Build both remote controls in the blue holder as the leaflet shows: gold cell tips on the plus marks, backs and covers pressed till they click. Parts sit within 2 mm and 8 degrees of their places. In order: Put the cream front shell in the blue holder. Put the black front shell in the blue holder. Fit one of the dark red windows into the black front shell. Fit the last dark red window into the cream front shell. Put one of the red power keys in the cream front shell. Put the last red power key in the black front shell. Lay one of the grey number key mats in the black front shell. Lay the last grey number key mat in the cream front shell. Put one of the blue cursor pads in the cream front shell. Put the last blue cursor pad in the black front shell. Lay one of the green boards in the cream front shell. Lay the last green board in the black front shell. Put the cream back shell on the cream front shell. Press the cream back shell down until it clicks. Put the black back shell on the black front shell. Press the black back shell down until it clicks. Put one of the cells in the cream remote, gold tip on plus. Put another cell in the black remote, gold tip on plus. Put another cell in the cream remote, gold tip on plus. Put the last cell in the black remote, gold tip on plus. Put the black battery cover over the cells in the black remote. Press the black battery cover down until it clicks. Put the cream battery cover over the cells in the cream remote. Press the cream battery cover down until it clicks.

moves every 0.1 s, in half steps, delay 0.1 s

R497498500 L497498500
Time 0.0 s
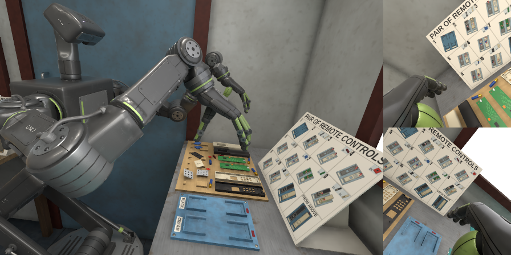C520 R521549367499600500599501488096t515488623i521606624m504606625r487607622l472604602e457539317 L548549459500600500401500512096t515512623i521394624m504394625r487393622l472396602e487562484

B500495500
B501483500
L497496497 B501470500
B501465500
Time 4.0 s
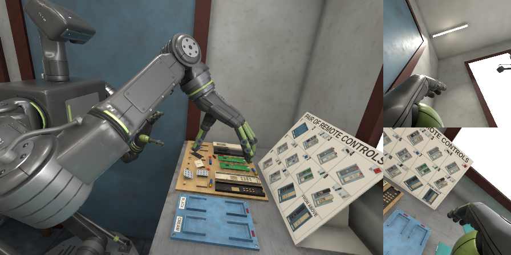C520 R519549353499600500599501488096t515488623i521606624m504606625r487607622l472604602e456539303 L467567434586467462526594477096t515512623i521394624m504394625r487393622l472396602e368609483

L408460528490496474500e458458534
L422464521493496477500
L455478513497498484500
hold
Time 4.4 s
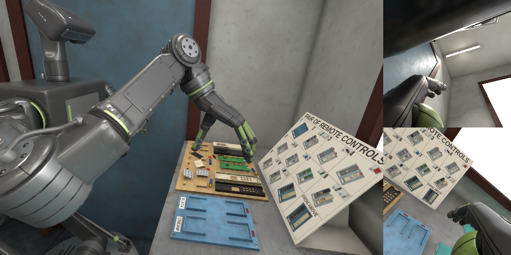C520 R519549353499600500599501488096t515488623i521606624m504606625r487607622l472604602e456539303 L450559439581452466541587473096t515512623i521394624m504394625r487393622l472396602e360602488

L503500500
hold
hold
hold
B500500503
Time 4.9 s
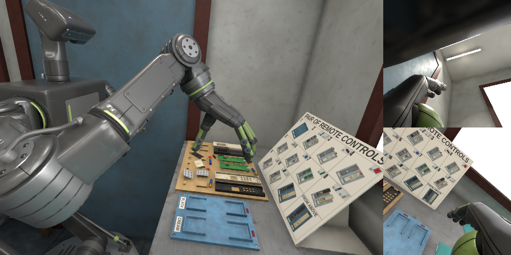C520 R519549353499600500599501488096t515488623i521606624m504606625r487607622l472604602e456539303 L451559439580451466542587473096t515512623i521394624m504394625r487393622l472396602e360602488

B500501511
B499503522
B498505534
B497506545
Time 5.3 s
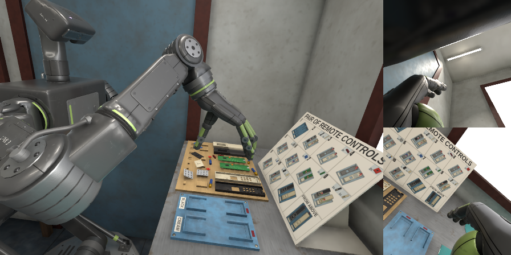C520 R522549360499600500600501493096t515488623i521606624m504606625r487607622l472604602e462539308 L449559442582451470543587475096t515512623i521394624m504394625r487393622l472396602e355602488

B497507555
B497508563
B497509569
B496510574
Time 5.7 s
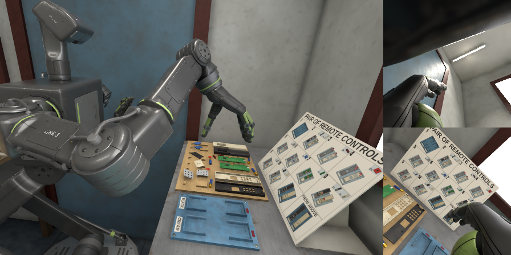C520 R527549386499600500599501510096t515488623i521606624m504606625r487607622l472604602e478539326 L441559455586451484546587483096t515512623i521394624m504394625r487393622l472396602e340602483

B496510577
B496510577
B496510576
B496510573
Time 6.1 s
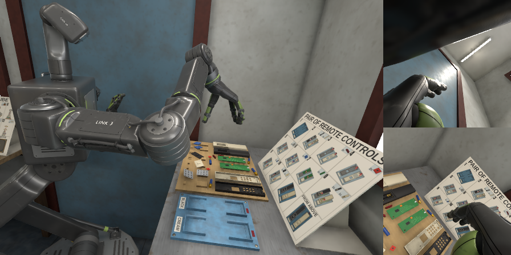C520 R527549423499600500594501533096t515488623i521606624m504606625r487607622l472604602e493539353 L428559470587451504549587494096t515512623i521394624m504394625r487393622l472396602e323602474

B496509568
B497508561
B498507553
B498506543
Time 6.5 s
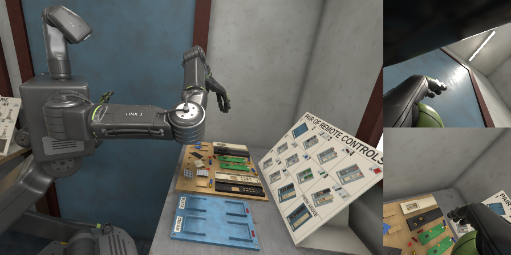C520 R520549453500600500586501551096t515488623i521606624m504606625r487607622l472604602e501539377 L414559480584451522550587504096t515512623i521394624m504394625r487393622l472396602e311602464

B498504533
B499503521
B500501509
hold
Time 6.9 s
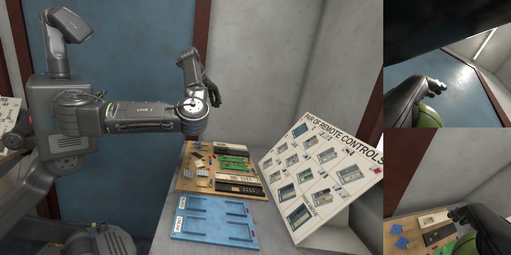C520 R516549466500600500581501558096t515488623i521606624m504606625r487607622l472604602e503539386 L407559483582451529549587508096t515512623i521394624m504394625r487393622l472396602e307602459

hold
hold
hold
hold
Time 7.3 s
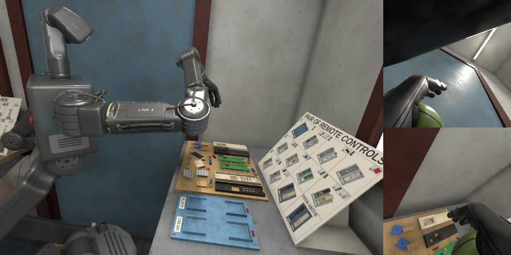C520 R516549466500600500581501558096t515488623i521606624m504606625r487607622l472604602e503539386 L408559483582451529549587508096t515512623i521394624m504394625r487393622l472396602e308602459

hold
R497500503501500502500
R492504507504498505500
R489508512505494509500
R485510516508492512500e500502494
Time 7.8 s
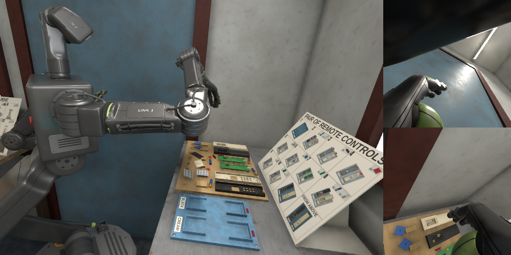C520 R514550467496600502580502560096t515488623i521606624m504606625r487607622l472604602e503540386 L408559483582451529549587508096t515512623i521394624m504394625r487393622l472396602e308602459

R477510520510492515500e501502492
R469512522513492518500e500506494
R463514527516490524500e501510492
R457512530518488529500e501512492
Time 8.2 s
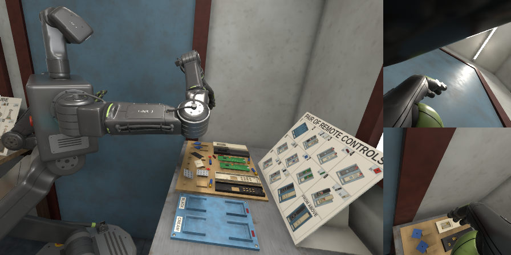C520 R507553473482598510575507565096t515488623i521606624m504606625r487607622l472604602e503541385 L408559483582451529549587508096t515512623i521394624m504394625r487393622l472396602e308602459

R451508530522488534500e501514492
R446506529523490538500e502516487
R441498530526492544500e501514486
R439490530527492551500e500516482
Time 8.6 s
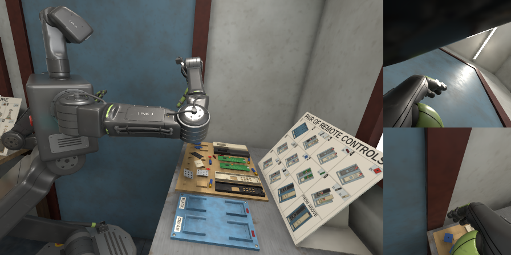C520 R495554480454585524567516573096t515488623i521606624m504606625r487607622l472604602e503544382 L408559483582451529549587508096t515512623i521394624m504394625r487393622l472396602e308602459

R439480527528494556500e500518484
R442468525529498560500e500518484
R448460522528502566500e498524483
R459446520529506573500e498520483
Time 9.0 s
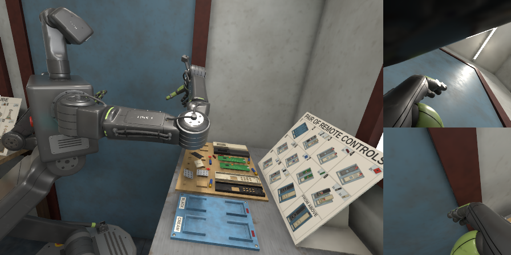C520 R481546486422551537556527579096t515488623i521606624m504606625r487607622l472604602e503549379 L408559483582451529549587508096t515512623i521394624m504394625r487393622l472396602e308603459

R475436517529508578500e497520479
R493432514526512584500e497522481
R516426510523518586500e496522477
R542432505520520589500e496520480
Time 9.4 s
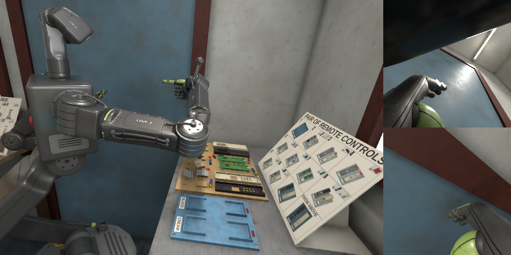C520 R478529489414490550542542581096t515488623i521606624m504606625r487607622l472604602e502553374 L408559483582451529549587508096t515512623i521394624m504394625r487393622l472396602e308602459

R568432501520522592500e496516480
R591440497517524595500e495518483
R608448490512524596500e495516483
R621458484511524597500e495510483
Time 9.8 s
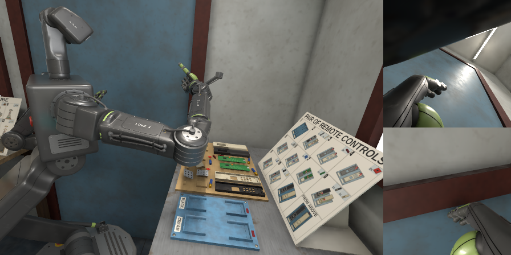C520 R499513488452434558521555581096t515488623i521606624m504606625r487607622l472604602e501556370 L408559483582451529549587508096t515512623i521394624m504394625r487393622l472396602e308602459

R630472478511522597500e495508483
R636492473511522597500e495508483
R637512468511522597500e497508487
R631532464510520596500
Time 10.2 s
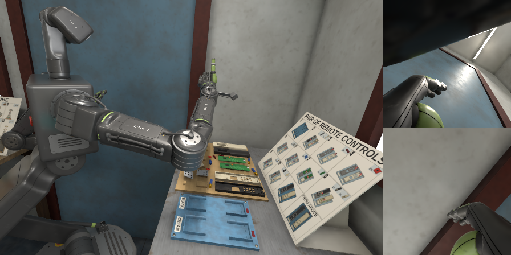C520 R531511482519418554494554584096t515488623i521606624m504606625r487607622l472604602e500557367 L408559483582451529549587508096t515512623i521394624m504394625r487393622l472396602e308602459

R621554462508518597500
R612570460507518598500
R595584459507518595500e495506486
R575594461505516594500e495512488
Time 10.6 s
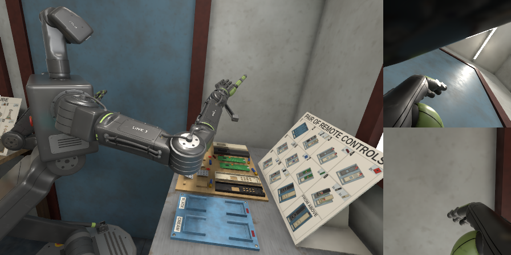C520 R557527473576452543472536589096t515488623i521606624m504606625r487607622l472604602e499558364 L408559483582451529549587508096t515512623i521394624m504394625r487393622l472396602e308602459

R555602462504514592500e495510488
R538604461504514592500e495504486
R521604460503514591500e495502486
R510602451501516592500e495508488
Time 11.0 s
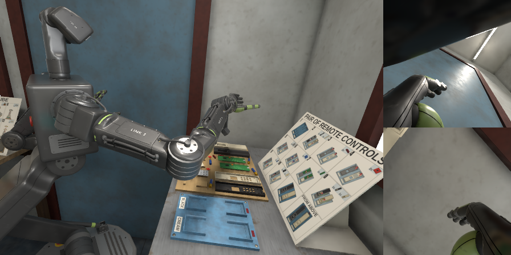C520 R567553464593512533465511593096t515488623i521606624m504606625r487607622l472604602e498560361 L408559483582451529549587508096t515512623i521394624m504394625r487393622l472396602e308602459

R505590439500520591500e495506488
R503572431498522582500e495504488
R499552426494524569500e496504490
R496542426492522560500e496506493
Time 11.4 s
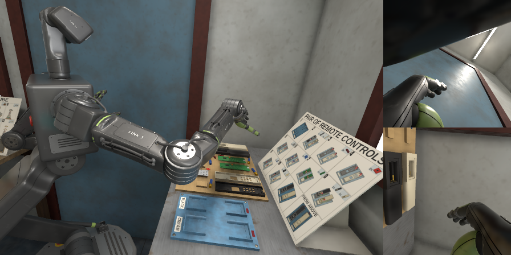C520 R567571448573565519480495598096t515488623i521606624m504606625r487607622l472604602e497561358 L408559483582451529549587508096t515512623i521394624m504394625r487393622l472396602e308602459

R492530427492520555500e498504494
R487524431494520551500e498504494
R483522435493518546500e498504494
R479514443493514543500e497502497
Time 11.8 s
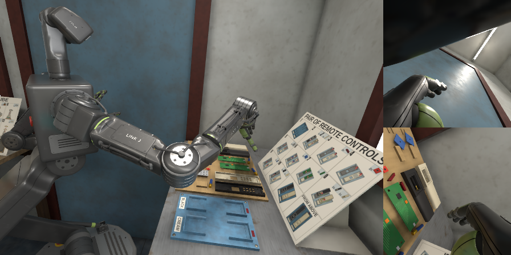C520 R563579432545589506496495600096t515488623i521606624m504606625r487607622l472604602e496562356 L408559483582451529549587508096t515512623i521394624m504394625r487393622l472396602e308602459

R476510449495512539500e499504498
R476508455495510537500e497504497
R477506459497508532500e499500496
R477500465498506528500e497504497
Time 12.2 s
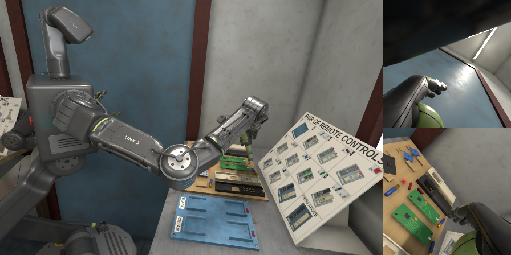C520 R557581421519598501505498600096t515488623i521606624m504606625r487607622l472604602e496563355 L408559483582451529549587508096t515512623i521394624m504394625r487393622l472396602e308602459

R478500469497506524500
R480500477496504520500
R486498481496504517500
R488498486498502513500e500504503
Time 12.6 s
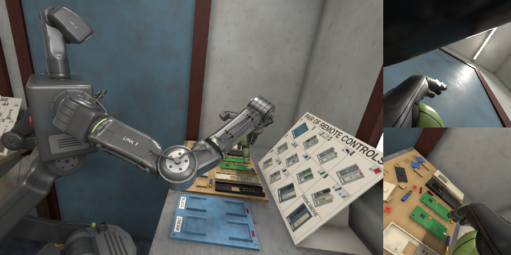C520 R552581415504600499508501600096t515488623i521606624m504606625r487607622l472604602e495563354 L408559483582451529549587508096t515512623i521394624m504394625r487393622l472396602e308602459

R492500491499502508500
R496500498
hold
hold
hold
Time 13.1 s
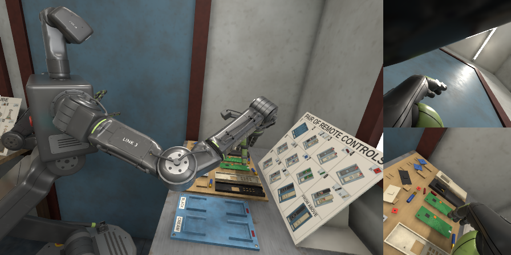C520 R551581413500600499509501600096t515488623i521606624m504606625r487607622l472604602e495564354 L408559483582451529549587508096t515512623i521394624m504394625r487393622l472396602e307602459

hold
hold
R500498503
hold
R500498503
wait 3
Ri501500500r500495501
Rm501500500r500472499l501485506
Ri502500500m502500500r501440477l505454502
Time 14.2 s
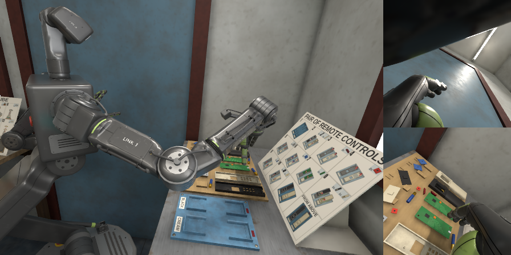C520 R551581413500600499509501600096t515488623i522605624m504606625r487597623l472601604e495563354 L408559483582451529549587508096t515512623i521394624m504394625r487393622l472396602e308602459

Rr502442452l507437477
Rr505468448l506454454
Rr502493472l504483460
Rl501499482
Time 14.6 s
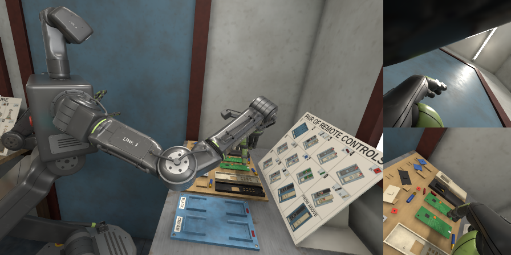C520 R551581413500600499509501600096t515488623i523606624m506606625r490540570l478538567e495563354 L408559483582451529549587508096t515512623i521394624m504394625r487393622l472396602e308602459

Rr500500498l500501494
R500506503t500509501i501488501m500491500r500500496l500501496
R498524501t500512501i501485501m500488500
R498540501498498501500t500513501i500487500m500488500
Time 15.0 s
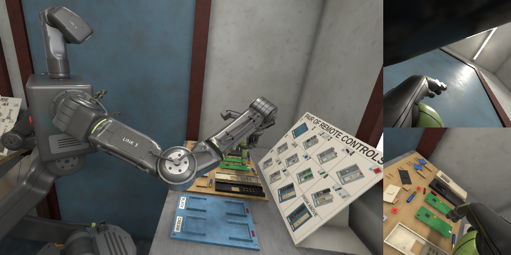C520 R551583414500600499509501600086t515496624i524594626m506599625r490540567l478539560e495565354 L408559483582451529549587508096t515512623i521394624m504394625r487393622l472396602e308602459

R498548501t500512500i500489500m500488500
R500550503t500512500i500495500m500488500
R498544501t500505500i500495500m500494500
R498532501t500505500i500496500m500495500
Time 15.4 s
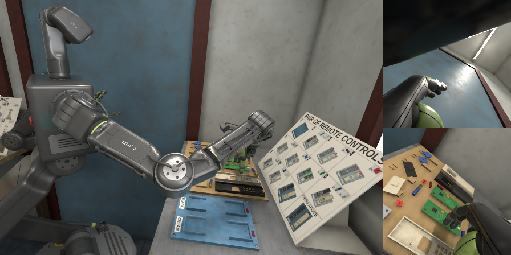C520 R551594413499600498508502600061t515509624i524585625m506585625r490540566l478540560e493569353 L408559483582451529549587508096t515512623i521394624m504394625r487393622l472396602e308602459

R498514501t500508500i500495500m500496500r500500499l501500499
Rt500501500i500498500m500498500r499500500l501500500
Rt500510499i499494500m500494499r500500499l500500499
Rt500498500i500501500m501500500r500500501l500499500
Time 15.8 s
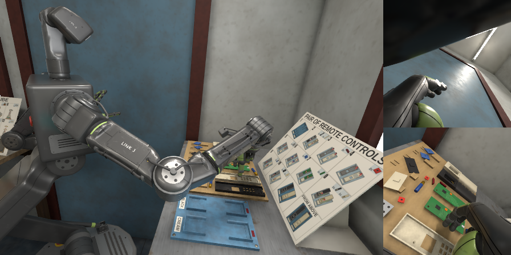C520 R550596413499600498508502600052t515514624i524580625m506581625r490540566l479540559e493569352 L408559483582451529549587508096t515512623i521394624m504394625r487393622l472396602e307602459

hold
hold
Rm500501500
hold
R500504503
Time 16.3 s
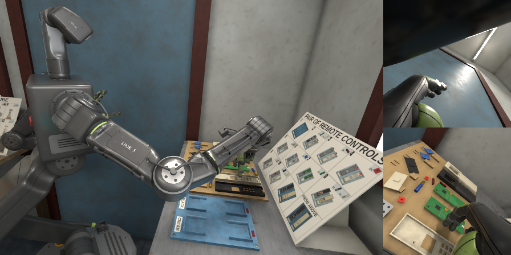C520 R550596413499600498508502600055t515512624i524582625m507582625r490540567l479539559e493569352 L408559483582451529549587508096t515512623i521394624m504394625r487393622l472396602e308602459

R501514502
R501522502
R500524503
R498522501
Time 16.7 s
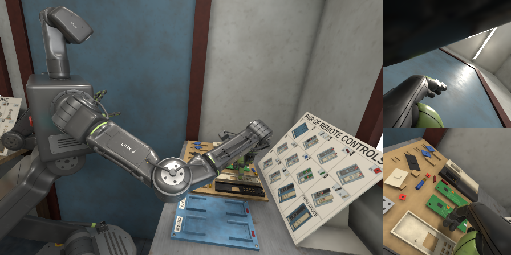C520 R551600413499600498508502600055t515512624i524582625m507582625r490540567l479539559e492571352 L408559483582451529549587508096t515512623i521394624m504394625r487393622l472396602e308602459

R500520500
R500518500
R500512503
R500506503
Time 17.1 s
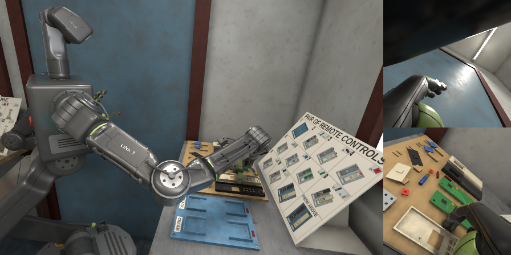C520 R551604413499600499508502600055t515512624i524582625m507582625r490540567l479539559e491572352 L408559483582451529549587508096t515512623i521394624m504394625r487393622l472396602e308602459

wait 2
Rt500504500i500496500m500497500
Rt500502500i500499500m500499500r500500499
Rt500506500i500497500m500497500l500501499
Rt500510499i500494500m500495500r500500497l501501498
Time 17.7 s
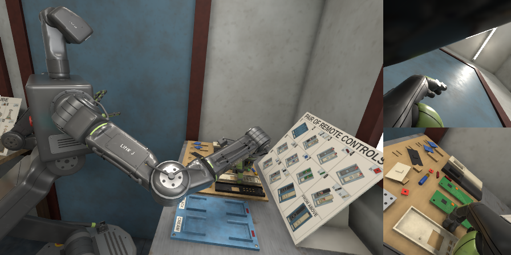C520 R551604413499600499508501600051t515514624i524581625m507580625r490540566l479539559e491573352 L408559483582451529549587508096t515512623i521394624m504394625r487393622l472396602e308602459

Rt501513498i499493499m500494499r500500497l501500497
Rt501511498i499492499m500494499r500500497l501500497
Rt500511498i499492499m500492498r500500497
Rr500500497l500500498
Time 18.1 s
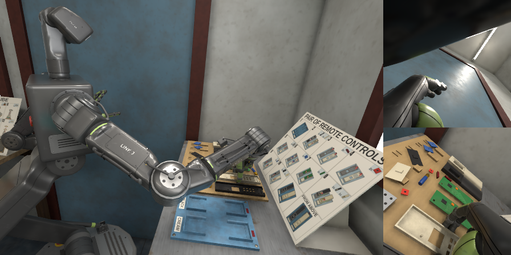C520 R551604413499600499508501600044t515519624i523578625m507578625r490540562l479539556e491573352 L408559483582451529549587508096t515512623i521394624m504394625r487393622l472396602e308602459

Rr500500497l500500498
Rr500500497l500500498
hold
R500498500t501511498r500501498l500501498
R500494500
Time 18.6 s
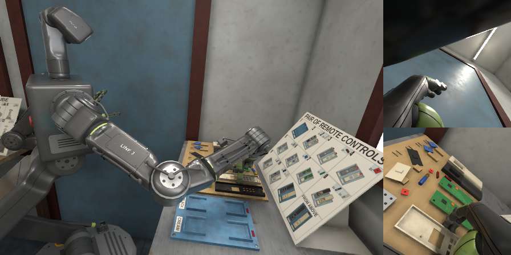C520 R551604413499600499508501600043t515519624i523578625m507577625r491539559l479539553e491573352 L408559483582451529549587508096t515512623i521394624m504394625r487393622l472396602e308602459

R500486503
R500478503t501512498i500494499m499494499r499501499l500501499
R498472501
R498472501
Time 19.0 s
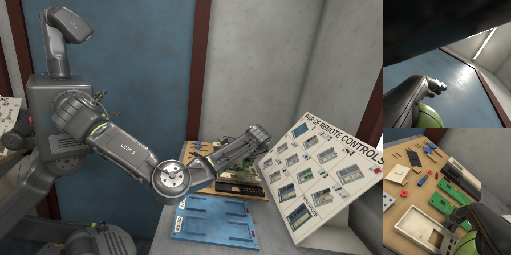C520 R551601413499600498509502600043t515518624i524577625m506577625r490541557l478541552e492571352 L408559483582451529549587508096t515512623i521394624m504394625r487393622l472396602e308602459

R500480503r500501499l500501499
hold
hold
R491480484m500494499r500502499
